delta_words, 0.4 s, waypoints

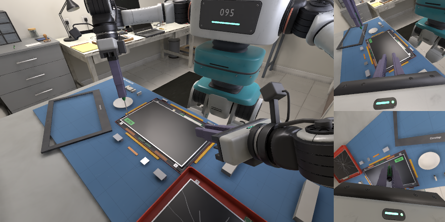R -157 290 480, 13 95 -27, -18 29 94, 13. L 92 314 319, -39 56 74, 90 6 43, 20. Base. Camera 443, -1 61 79, 100 2 0

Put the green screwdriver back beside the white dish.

R right 36 up 11 near 1 tipnear 11 ccw 13 tipright 3 close 13 L left 43 up 8 away 38 tipaway 14 ccw 6 tipleft 8 B500500500
